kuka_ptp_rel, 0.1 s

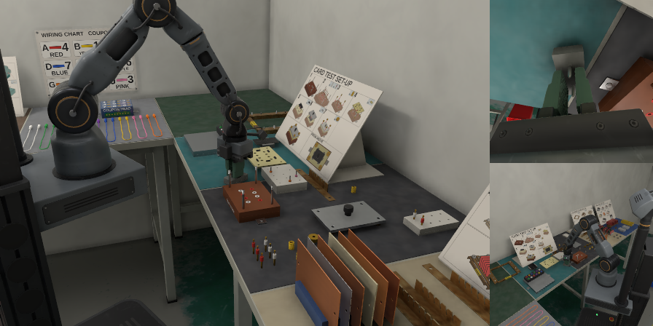R joints 26 37 114 0 29 -31, 427 -180 32, 0 1 -100, 7 -100 -1, 14. Torso joints 523. Base. Camera -333 -1030 557, 63 67 -40, 73 -69 -1

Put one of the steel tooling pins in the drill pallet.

PTP_REL {A1 0.00, A2 0.05, A3 -0.06, A4 0.00, A5 0.02, A6 0.00}
GRIP(0.0)
